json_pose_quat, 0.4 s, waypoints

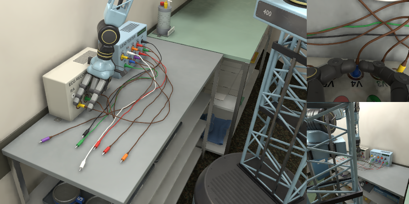R 690 -378 49, 18 -6 -98, 76 65 10, 3, tips 0 -16 158, 30 126 156, 0 11 160, -30 126 156. Base. Camera 1052 677 790, -42 -70 -57, -87 49 4
{"arm": {"position": [0.690, -0.378, 0.049], "rotation": [0.095, 0.421, 0.902, 0.011], "gripper": 0.003, "thumb": [0.000, -0.016, 0.158], "index": [0.030, 0.126, 0.156], "middle": [0.000, 0.011, 0.160], "ring": [-0.030, 0.126, 0.156]}, "base": [0.000, 0.000, 0.000]}

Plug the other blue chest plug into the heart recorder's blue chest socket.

{"arm": {"position": [0.691, -0.381, 0.053], "rotation": [0.091, 0.423, 0.901, 0.015], "gripper": 0.000, "thumb": [0.000, -0.017, 0.158], "middle": [0.000, 0.011, 0.161]}, "base": [0.000, 0.000, -0.001]}
